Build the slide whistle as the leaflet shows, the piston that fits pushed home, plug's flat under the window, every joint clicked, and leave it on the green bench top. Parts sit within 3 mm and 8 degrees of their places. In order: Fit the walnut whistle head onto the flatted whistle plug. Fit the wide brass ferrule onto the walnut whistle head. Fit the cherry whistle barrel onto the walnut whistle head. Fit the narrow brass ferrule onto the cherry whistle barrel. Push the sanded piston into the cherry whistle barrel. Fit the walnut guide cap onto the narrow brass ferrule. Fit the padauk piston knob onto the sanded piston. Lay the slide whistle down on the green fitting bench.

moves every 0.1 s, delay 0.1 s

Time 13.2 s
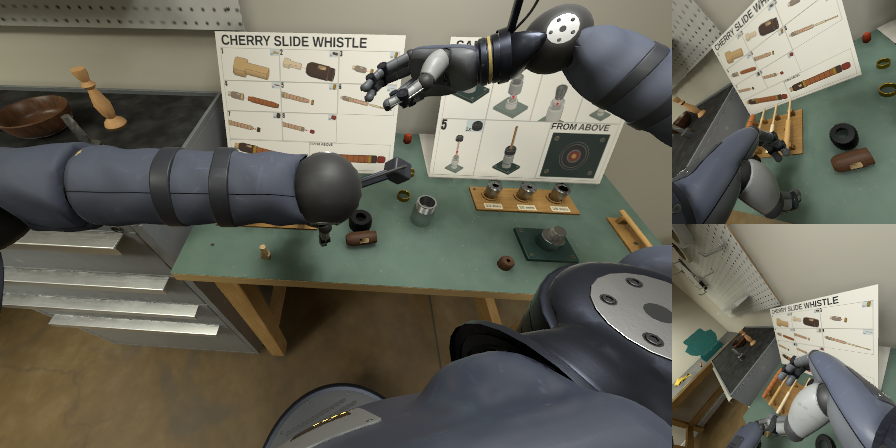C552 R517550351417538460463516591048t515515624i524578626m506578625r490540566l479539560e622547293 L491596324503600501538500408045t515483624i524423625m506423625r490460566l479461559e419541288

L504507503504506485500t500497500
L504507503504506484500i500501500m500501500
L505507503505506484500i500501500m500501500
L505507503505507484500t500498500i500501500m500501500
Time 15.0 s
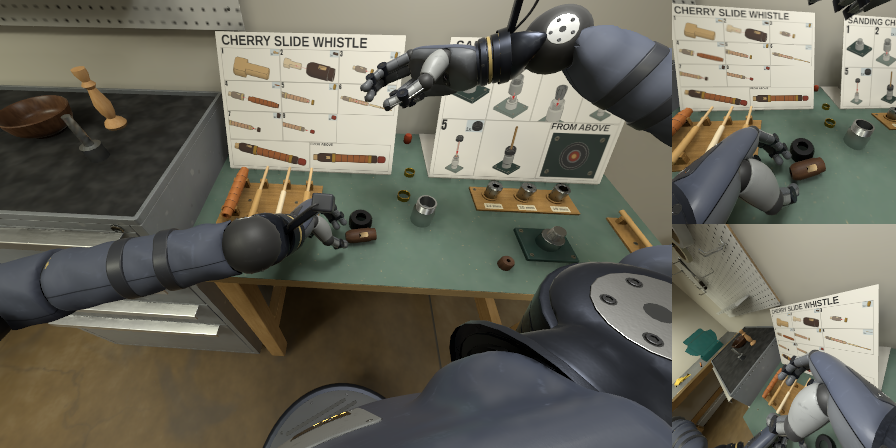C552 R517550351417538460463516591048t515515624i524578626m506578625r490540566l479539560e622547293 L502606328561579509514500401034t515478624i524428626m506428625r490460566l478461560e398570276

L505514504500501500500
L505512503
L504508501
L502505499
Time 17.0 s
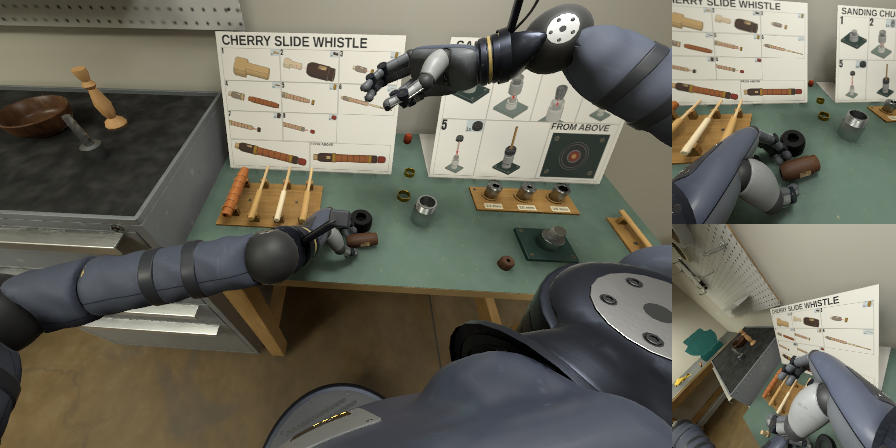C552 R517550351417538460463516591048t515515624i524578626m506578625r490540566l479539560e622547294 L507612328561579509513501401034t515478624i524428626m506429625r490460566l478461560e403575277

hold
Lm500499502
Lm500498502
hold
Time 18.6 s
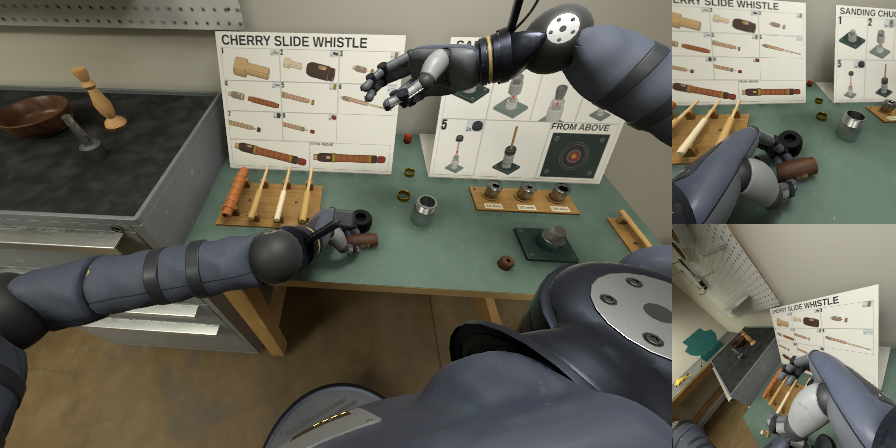C552 R517550351417538460463516591048t515515624i524578626m506578625r490540566l479539560e622547293 L508612328561579509512501401023t515471624i524433626m507433625r490460563l479461556e404575278

Lr500500497l500500498
Lr500500497l500500498
hold
Lt502490498r500499498l500499498
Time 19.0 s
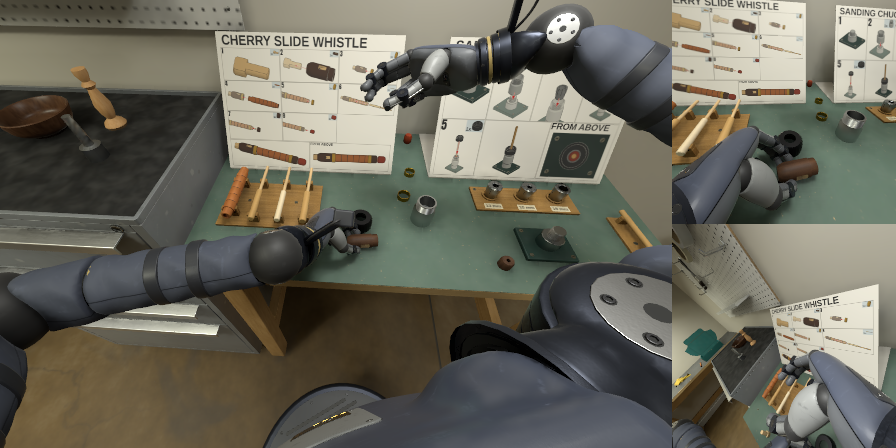C552 R517550351417538460463516591048t515515624i524578626m506578625r490540566l479539560e622547293 L508612328561579509512501401023t514472624i524434626m506434625r491460559l479461553e404575278

hold
L500497498497500499500
L500486499495499497500t502489497r499499499l500499499
L495472500493498494500t502491498i499507498m500504499e493482501
L485464499490497492500t502493498i499505498m500502499r499499499l500499499
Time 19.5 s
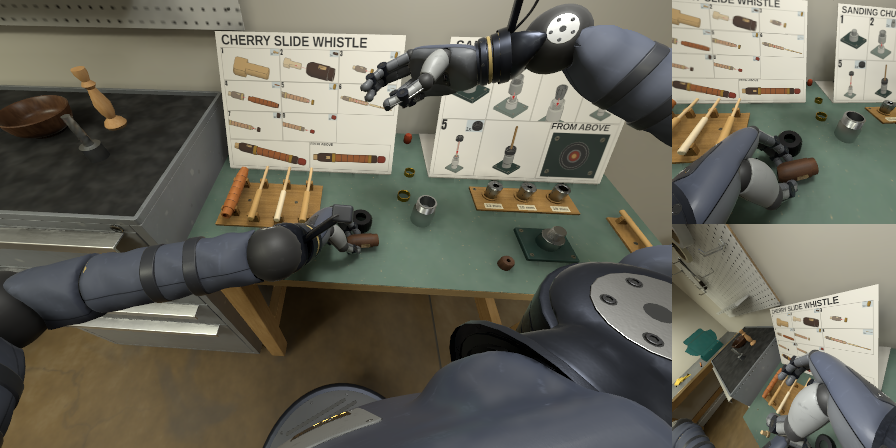C552 R517550351417538460463516591048t515515624i524578626m506578625r490540566l479539560e622547293 L509610327563578506513497401023t515472625i524434626m506435625r490459557l479460552e403574278

R497499498 L472462497488497491500r500498499l500499500
R491499495 L462465495488497490500t501492498r500499500
R481500491 L457468494488497490500i499506499
R471500486 L456470494488497490500t501490498i499507499e465482469
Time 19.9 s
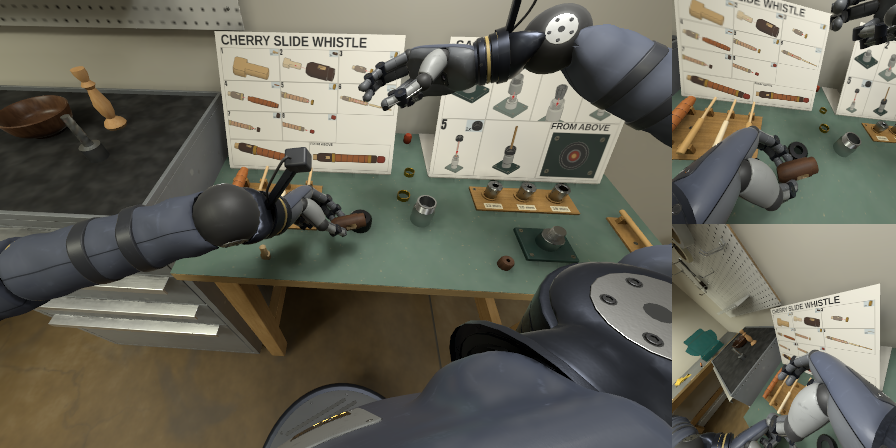C552 R515549350417538460463516591048t515515624i524578626m506578625r490540566l479539560e622547294 L498594326572569498516480403023t515473624i524434625m506435625r490457556l478458551e393565273

R463499482 L456470494488497490500t501489497m500504499r500499499
R459498479 L456470494488497490500i499508498
R458499478 L456470494488497490500
R457499478 L456470493488497490500
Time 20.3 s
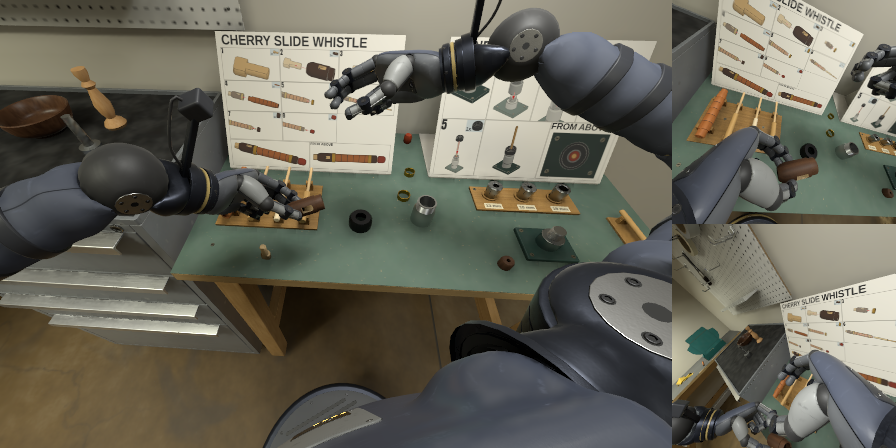C552 R500549343417538459463516591048t515515624i524578626m506578625r490540566l479539560e618550302 L480581323582557490517460410022t515472624i524434626m506435625r490457556l478458551e379558259

R457498479 L456471493488497490500
R457498479 L456471494488497490500
R457499479e465502535 L456471494488497490500
R457499478499500500500e461501534 L456471494488497490500
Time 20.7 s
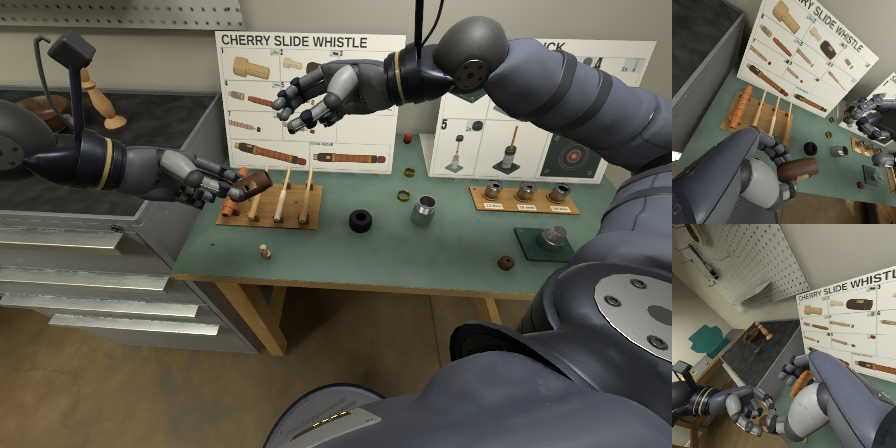C552 R482548334417538459462516591048t515515624i524578626m506578625r490540566l479539560e606553317 L461567320590542486514443419022t515472624i524434626m506435625r490457556l478458551e372556247

R462499480 L464476494490497491500
R469502484 L479484494492498494500
R480503490 L492491496495500497500
R492501496500501501500 L499496499498500499500t500493498i499506498m501502499
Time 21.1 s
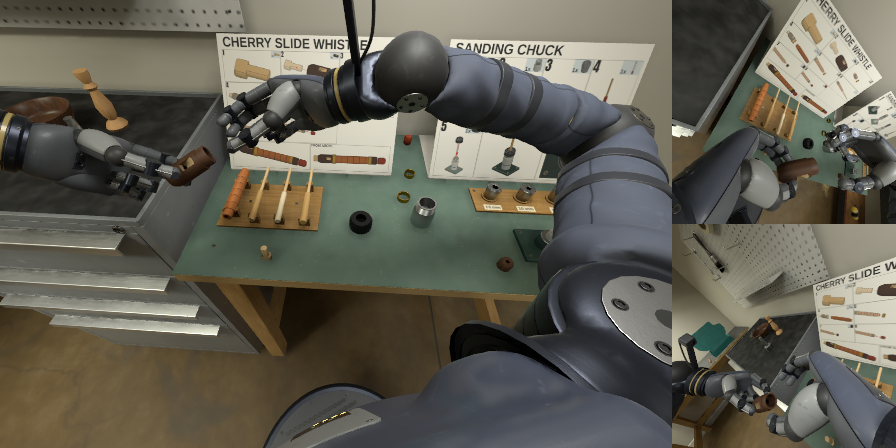C552 R465550326417538459462517591048t515515624i524578626m506578625r490540566l479539560e591555330 L447558318595528485510430429022t515472624i524434626m506435625r490457556l478458551e369555240

hold
hold
Lt501492499
hold
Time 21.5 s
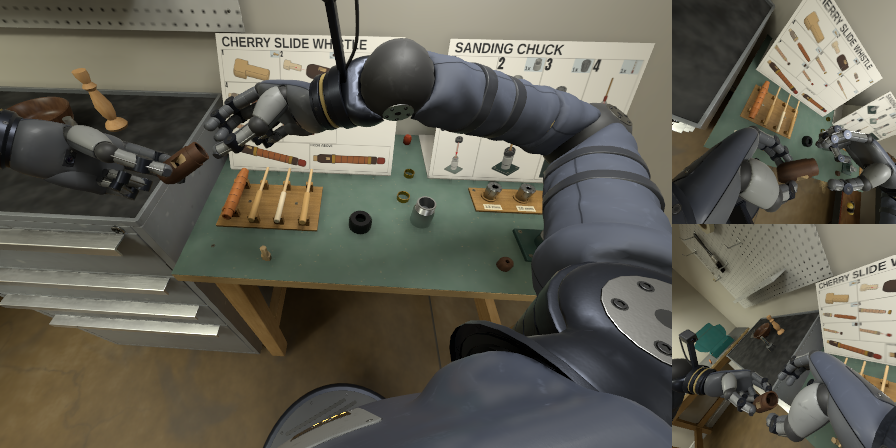C552 R463550325416537460463516591048t515515624i524578626m506578625r490540566l479539560e587556332 L446557317595527484509429431023t514473624i524435625m507435625r490457556l478458551e368555239

R500500500
hold
hold
R496501497501500499500t500509500i500491500m500491500
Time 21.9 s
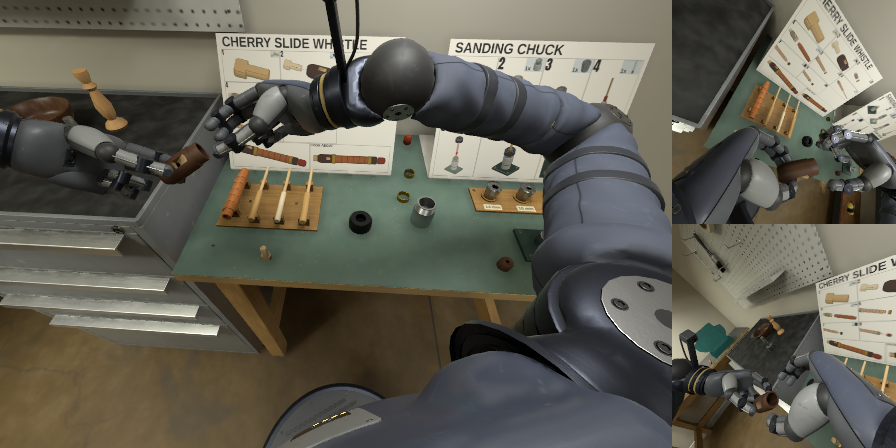C552 R463550325416537460463516591048t515515624i524578626m506578625r490540566l479539560e587556332 L446557317595527484509429431023t514473625i524435625m507435625r490457556l478458551e368555239

R491502494501500498500t500512500i500487500m500488500
R488504493t500512500i500487500m500488500
R487505494t500509500i500493500m500494500
R490505495t500503500i500496500m500496500
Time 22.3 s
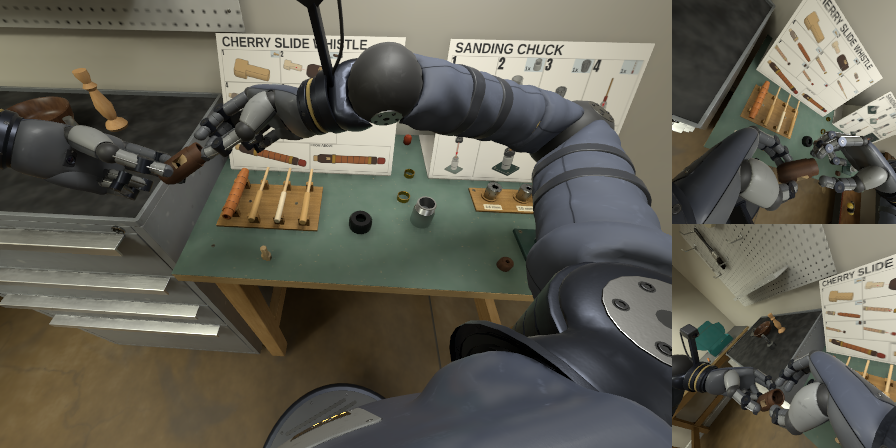C552 R459551323417539460463516592023t515527624i524565626m506566626r490540566l479539560e583556334 L446557317595527484509429430023t514473625i524435625m507435625r490457556l478458551e368555239

R494503496t500499500m500499500
R497502498t500503499i499496499m500497499l500500499 Lt503492498
Rt501509497i499495498m500496498r500500497l501500497
R500500499t501512497i499495498m500495498
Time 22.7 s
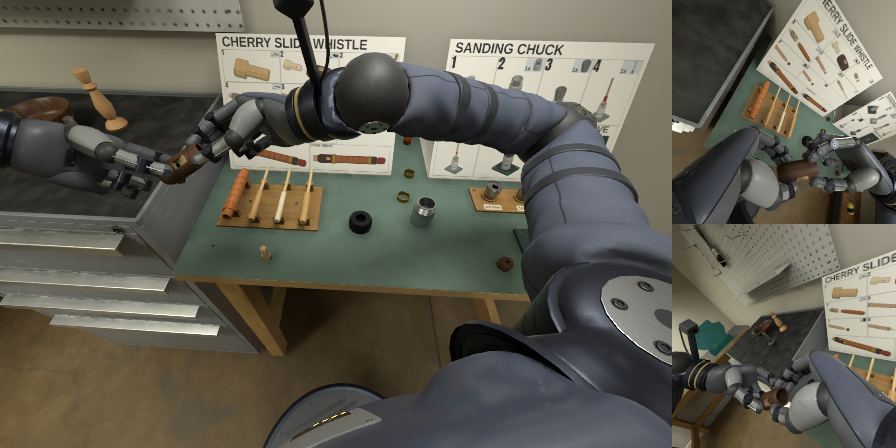C552 R457552322417539460463516592020t515528624i524563626m506564625r490540566l479539559e580558336 L446557317595527484509429430023t514473624i524435625m507435625r490457556l478458551e368555239

Rt501510497r500500497l501501497
Rt501510498i499494499m500494498r500500497l501500497
Rr500500497
Rr500500497l500500498
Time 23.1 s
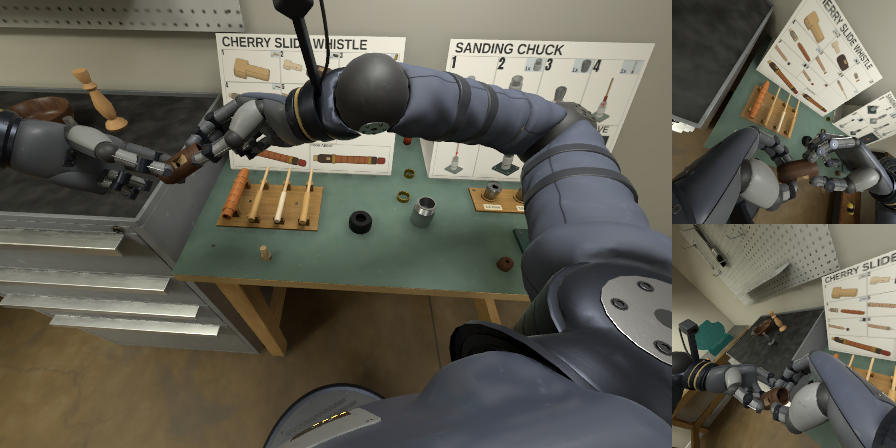C552 R457552321417539460463516592019t515530624i524563626m506564625r490540561l479539555e579558336 L446557317595527484509429430023t515473624i524435625m507435625r490457556l478458551e368555239

Ri499494498r500500497l500500498
Rt501513496i499493497m500492497l500501498 Lt501493499i499504499m500501500
Rt502521493i498489496m500489495r499501498 L498499501t501498500i500501500
Rt502524491i498488496m500487495l500501499 L493498501t500501500i500499500m500499500
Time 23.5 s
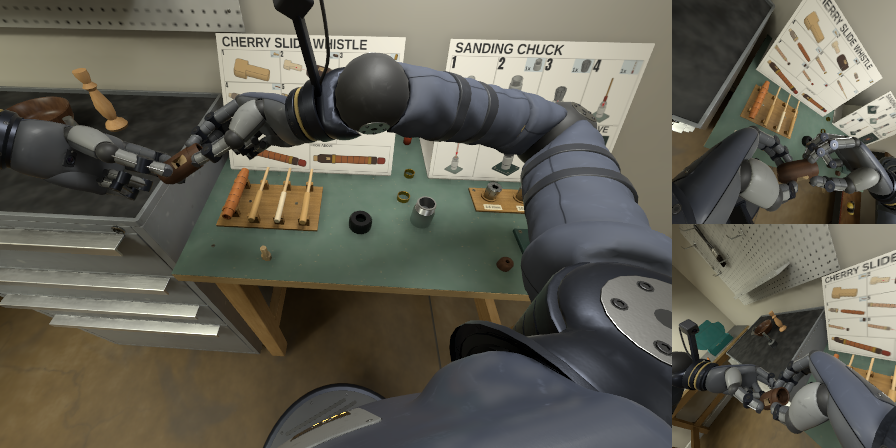C552 R457552321417539460463516592018t515530624i524562625m506564625r491540558l479540553e580558336 L446557317595527484509429430024t515473624i523435625m507435625r490457556l478458551e368555239

Rt503526490i498486496m499486494l500501499 L481495503t500502500i500498500m500498500
Ri498486495m499485493r500501499l500501499 L471492504502499500500t500502500i500496500m500496500
R500502500501499498500l500501499 L476492503506496501500t500506500i500492500m500493500r500501502l500501501
R501504500503499495500t502523491m500486494r500501499 L486496502509492503500t500511500i500487500m500487500r500502503l501502503
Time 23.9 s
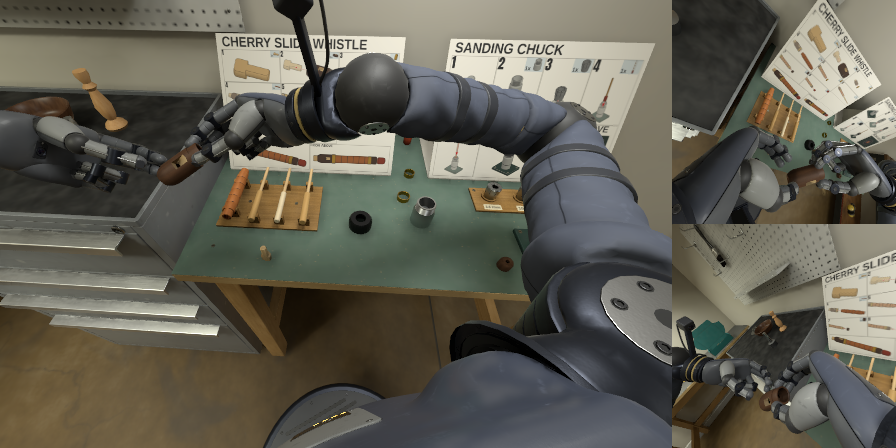C552 R457552321417539460463516592017t515531624i524562626m505564625r490541557l478541552e579558336 L437554319595528486510430429029t515476625i523432625m507432625r490457556l478458551e368555238

R502508500506498492500i498487495r500501499 L495498501512490504500r500502507l501503504
R503511500508496490500t502522492i498488496m500487495r500502499e498489502 L499498500513490504500r500500504l501501505
R503514500509495487500t503521493i498489496m500488495 L500499500514490504500r500500503e495500479
R503514500510495486500 L499499500514489504500r500500502l500500503
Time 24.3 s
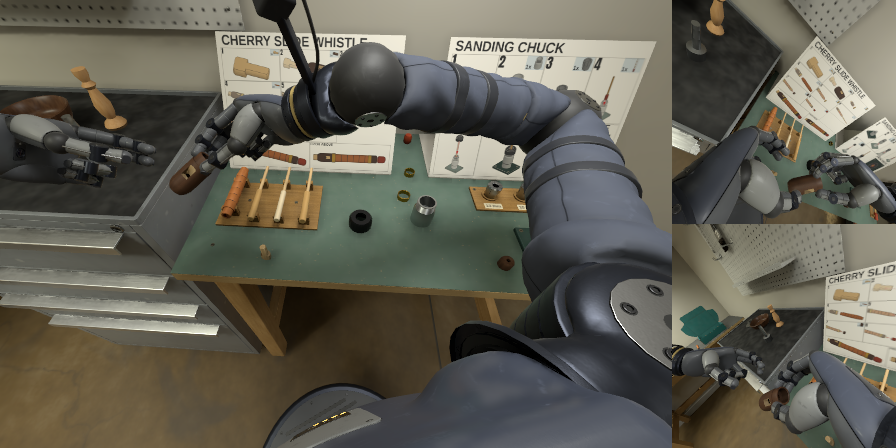C552 R458556322425553461461513591017t515531624i524561625m506564625r490543556l478542551e578553336 L435552320594534505524445420051t515486625i523420625m507420625r490458562l479461556e365554230

R502515499511495486500t503520493 L499499499514489504500
R502516498511496486500t502519493i498490496m500489495 L500500499514489504500m499500500r500500502l500500502
R502515499510496486500t502519494i498490497 L501500500514489504500
R503515499510495486500 L500500501514489504500r500501501
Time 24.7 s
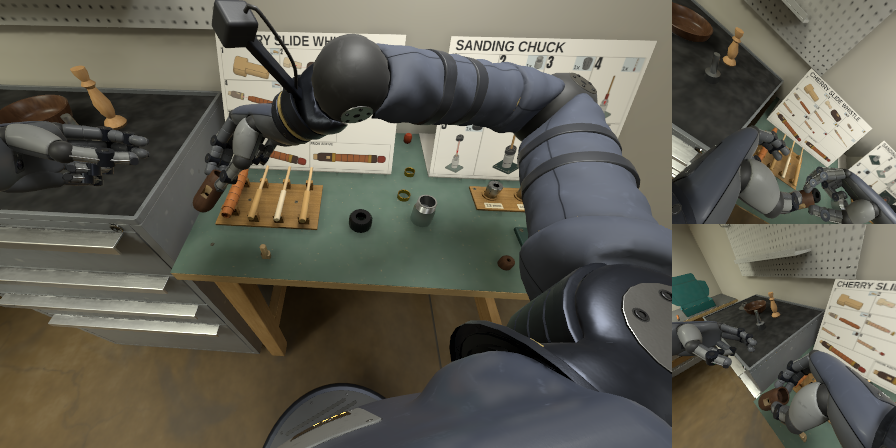C552 R460563321441573466457507590017t515530624i524562625m506564625r490543556l478542551e574549338 L435552321589536528541465416052t515487625i523420625m506420625r490459564l478461559e364554221

R503516499511495486500t502522492i497489496m500488494 L500500501513489504500r500501501
R502516499511496486500 L501500500513490504500
R502516499510496486500i498489496 L501501500514490504500
R502516498510495486500i498488496m499487494 L500502500514490504500r500500501
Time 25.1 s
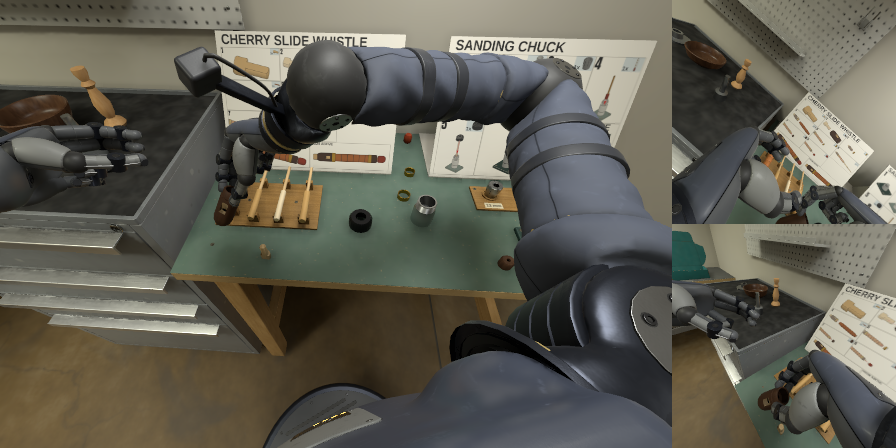C552 R461571321460588475452503588017t515530624i524562625m507564625r490543556l478542551e568545340 L435552322581533548555484418052t515487625i523420625m506420625r490460565l478461559e363555217

R502516498511495486500t503524492 L502509497512491504500
R502516499511496486500 L505518494509493503500
R502517499510496486500 L508529489505496501500e503518492
R502517498510495486500 L510539485
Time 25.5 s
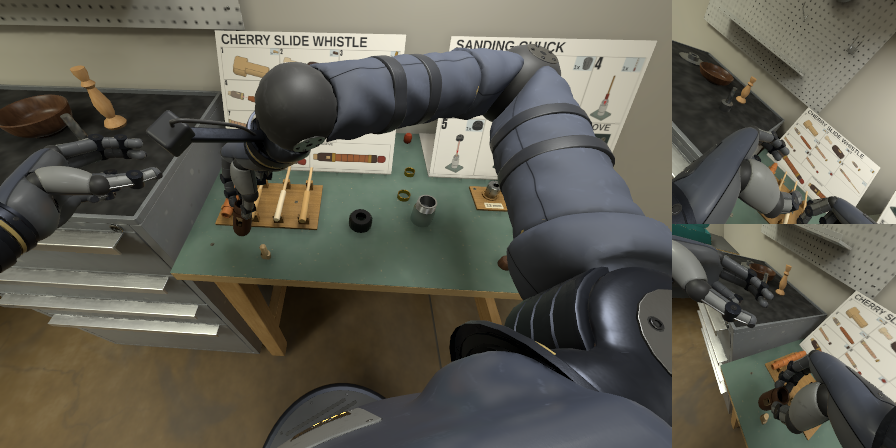C552 R463578321481597487446501584017t515531624i524562625m506564625r490543556l478542551e560542341 L436558321573528562565499424052t515487625i523420625m506420625r490460566l478461560e364562215

R502518498510496487500t503522492e479491501 L510545483
R501519498508497490500t503521492i498489496 L511546483
R500518499504498494500t503520493m500488494 L511546483
R501516499 L512546483
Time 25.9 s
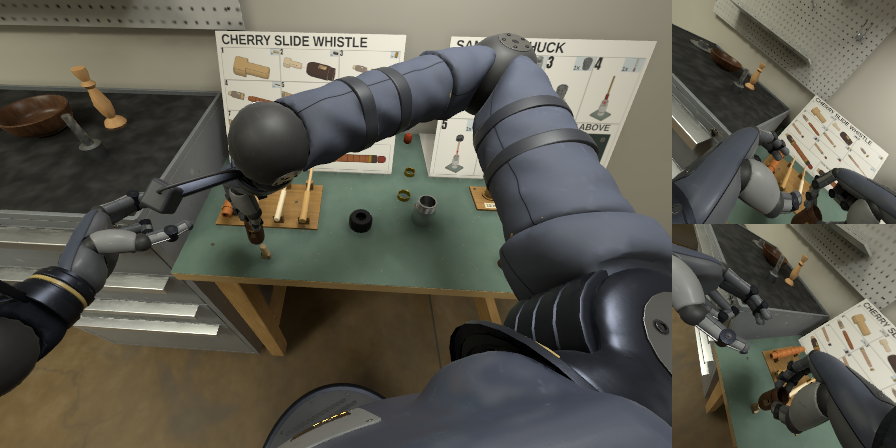C552 R464587321498600499442500581017t515531624i524562625m506564625r490543556l478542551e551539342 L440577314573527563565500424052t515487625i523420625m506420625r490460566l478461560e366572209

R501509500 L512546483e510523483
R501503500500500500500t502522492i498488496m499487494 L512543485e510522486
L515533495e510524499
L516521504
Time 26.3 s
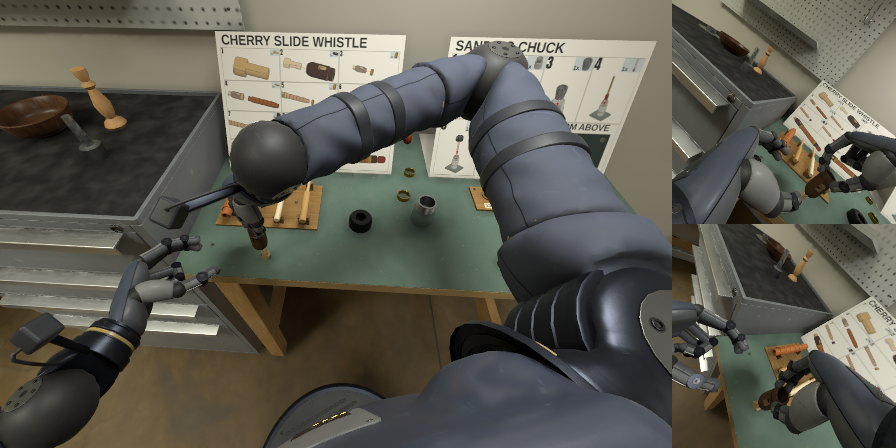C552 R465590321500600499441500581017t516530624i524562625m506564625r490543556l478542551e550541342 L445596307573528562565499424052t515487625i523420625m506420625r490460566l478461560e370582202

L511509506
L504503503
R500500499
hold
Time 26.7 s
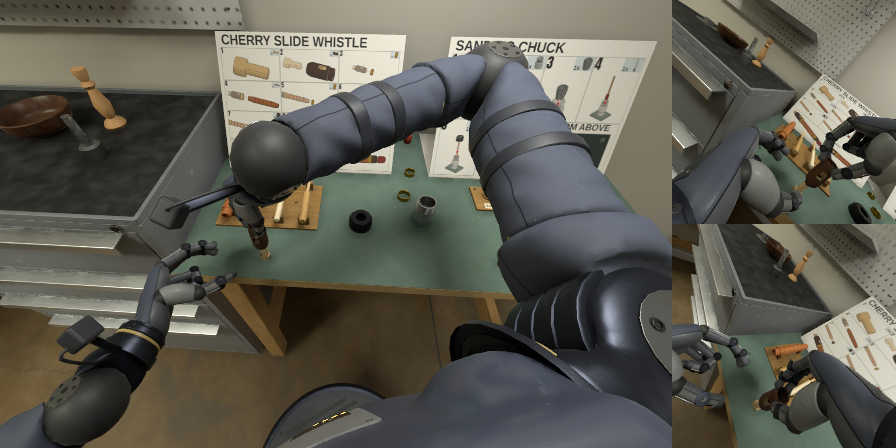C552 R465590321500600499441501581017t516531624i524562625m505564625r490543556l478542551e550541342 L449600309573528562565500424052t515487625i523420625m506420625r490460566l478461560e373589204

hold
hold
R499501500503499499500
R499502499506498499500
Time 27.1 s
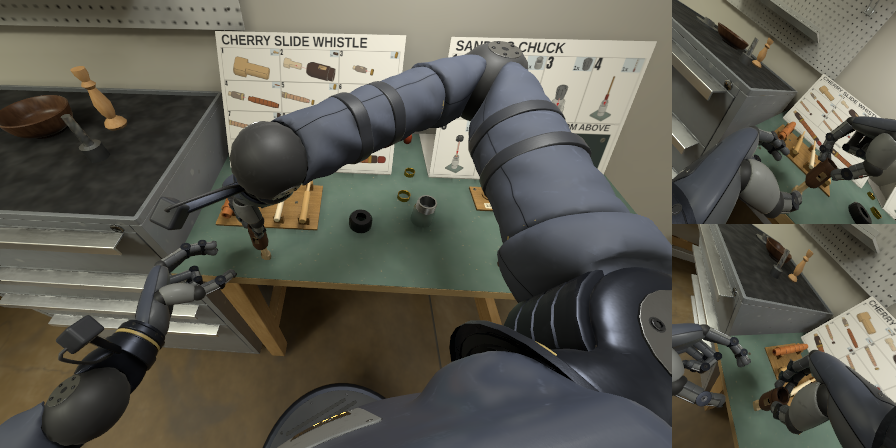C552 R465590321500600499441500581017t516531624i524562625m505564625r490543556l478542551e550541342 L449600309573528562565500424052t515487625i523420625m506420625r490460566l478461560e373589205

R499503498505498499500
R500505499
R501506500
R501506500
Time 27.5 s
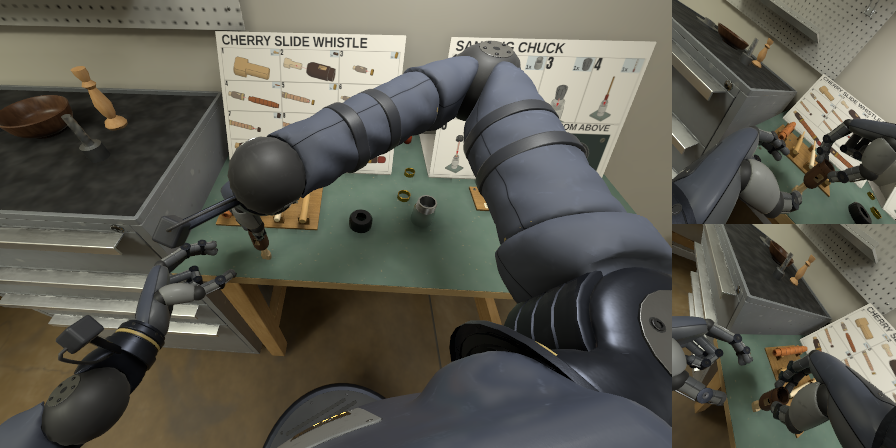C552 R464592321501600505439497580017t516531624i524562625m505564625r490543556l478542551e548541342 L449600309573528562565500424052t515487625i523420625m506420625r490460566l478461560e373589205

R500504500
R500503500
R500502500
hold
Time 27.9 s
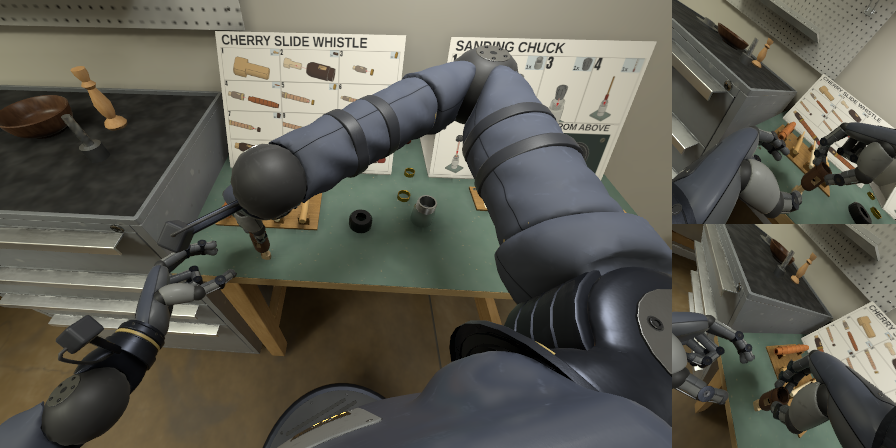C552 R464594321501600505439497580017t516531624i524562625m505564625r490543556l478542551e548543342 L449600309573528562565500424052t515487625i523420625m506420625r490460566l478461560e373589205

hold
R500500500
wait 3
R500499500499500500500
R500500500t501522492
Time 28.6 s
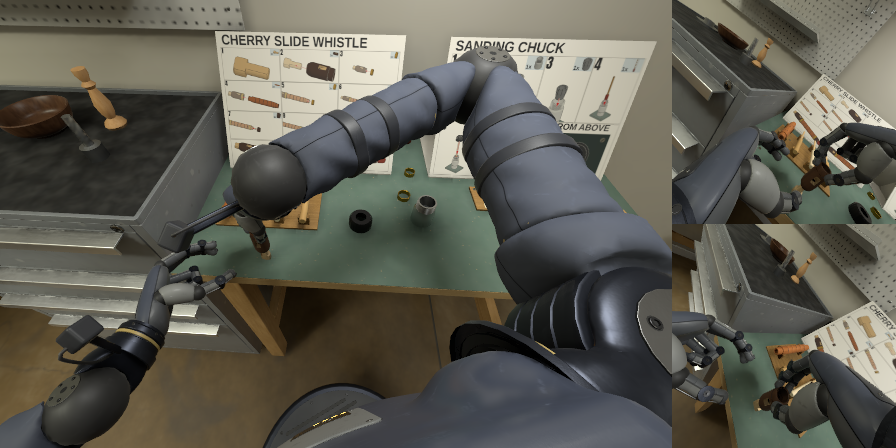C552 R464594321501600505439497580017t516531624i524562625m505564625r490543556l478542551e548543342 L449600309573528562565500424052t515487625i523420625m506420625r490460566l478461560e373589205

R500504500
R500508500
R500510500
R501511500
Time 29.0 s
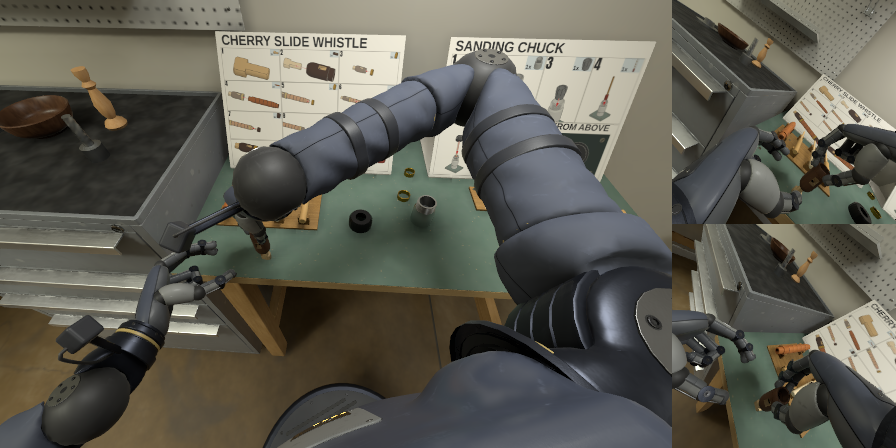C552 R464595321501600504440497580017t515531624i524562625m505564625r490543556l478542551e548544343 L449600309573528562565500424052t515487625i523420625m506420625r490460566l478461560e373589205

R500511500
R501513499
R501516500
R501517500t503524491i497486495m501486494
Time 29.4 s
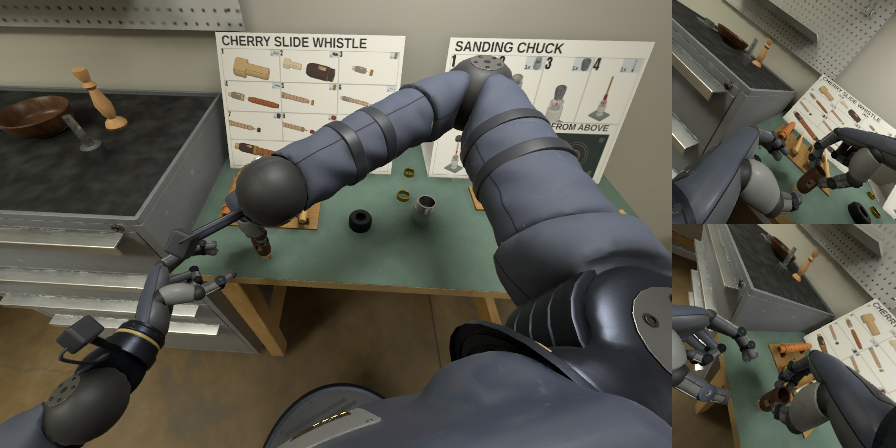C552 R464598321500600505440496580017t514531624i524562625m505564625r490543556l478542551e547546343 L449600309573528562565500424052t515487625i523420625m506420625r490460566l478461560e373589205

Rt503525491m501485494
Rt504527490m500486495
R501505500t503528489i498485495m500486494e500498500
R501501500
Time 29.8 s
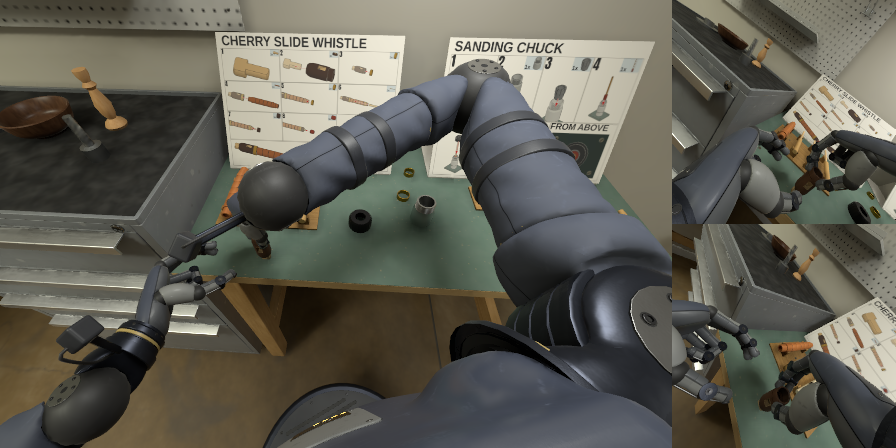C552 R464599321500600505440496580017t515530624i523562625m506563625r490543556l478542551e547547343 L449600309573528563565500424052t515487625i523420625m506420625r490460566l478461560e373589205

R500500500t503527490
Rt504526490i497487495m499486494
Rt504525491
Rt504523492i497489496m499488495 L500500500
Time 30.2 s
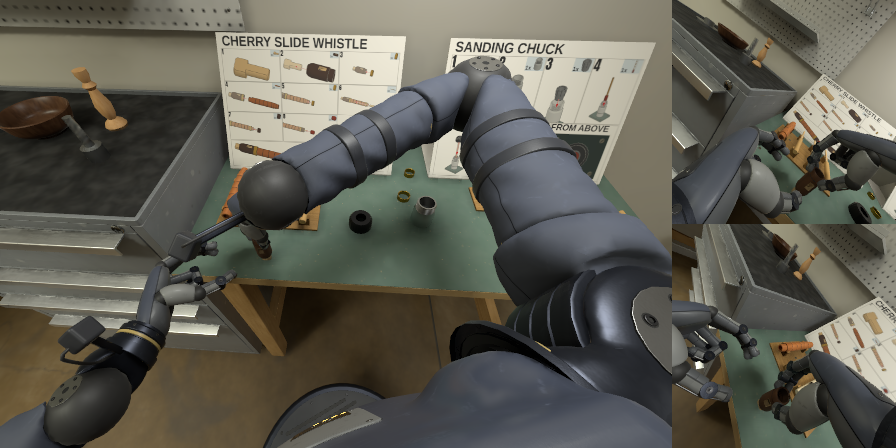C552 R464599321501600504440497580017t514530624i524561625m506564625r490543556l478542551e548546343 L449600309573528562565500424052t515487625i523420625m506420625r490460566l478461560e373589205

Rt504522492
Rt504521493i498490497
R500500500500499500500t504519494m500490496
R500498500500494500500t503517495i498491497m500491497
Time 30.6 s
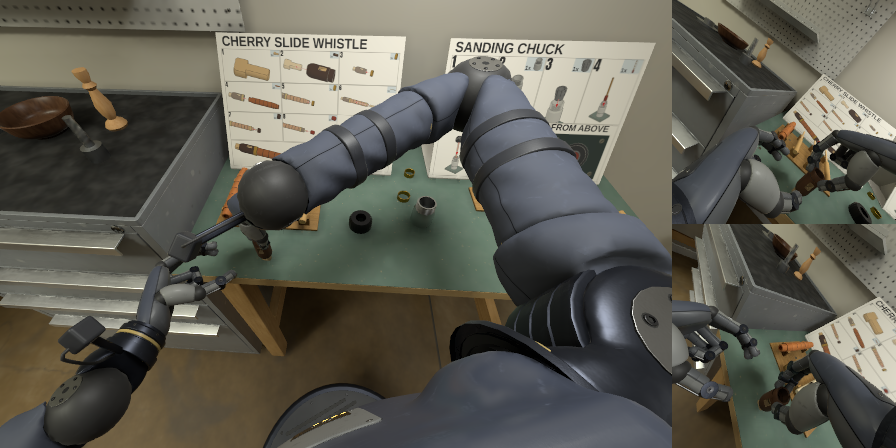C552 R464599321501600504439497579017t515530624i524561625m505563625r490543556l478542551e548546343 L449600309573528562565500424052t515487625i523420625m506420625r490460566l478461560e373589205

R501495500500488500500t502515496i498492497m500492497
R501496500500484500500t502513496m500493497
R501498500500482500500i499493498m500494498
R501499500500481501500t501512497
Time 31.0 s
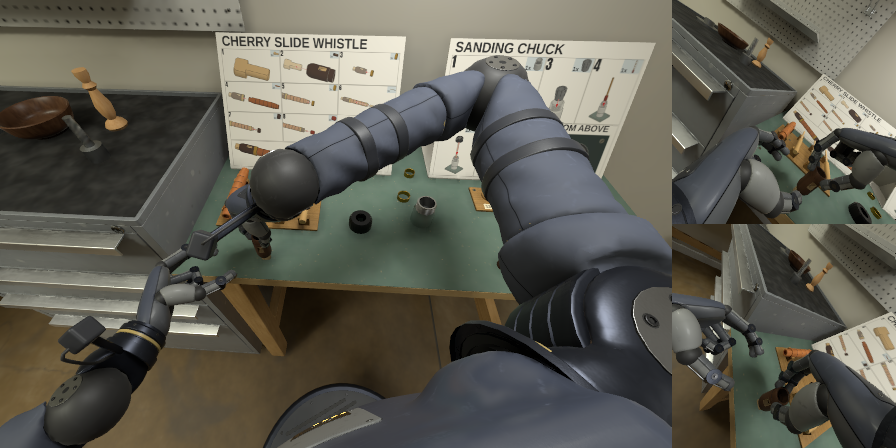C552 R464598321501600504426497567018t516530624i524562625m505563625r490543556l478542551e552546342 L449600309573528562565500424052t515487625i523420625m506420625r490460566l478461560e373589205

R500500500500481501500i499494498m501495498
R500500500499481500500t501511497
R501499500499481500500 L500500501
R501499501500481501500e518499497 L502501505500504500500
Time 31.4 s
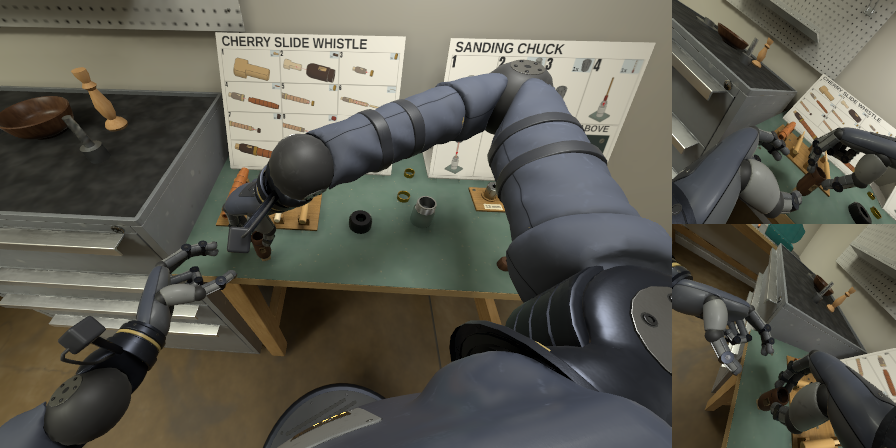C552 R465598321499600504410498543018t515529624i524562625m506563625r490543556l478542551e561547341 L449600309573528562565500424052t515487625i523420625m506420625r490460566l478461560e373589204

R501500501500481501500 L506502510500508500500
R500500500500481501500 L511503515500509500500
R500500500500481501500 L516504518500508500500
R501500500500481500500t500511497 L520506517500505500500
